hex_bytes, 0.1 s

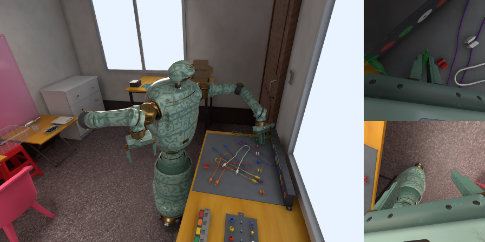R -220 601 758, 0 100 1, -92 1 -40, 110. L 521 826 1148, 11 96 -27, -90 -1 -43, 12. Base. Camera 860, -2 48 88, 100 5 0

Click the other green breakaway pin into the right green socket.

8008008008008008000008557E77F089278F5BCFF0800800800
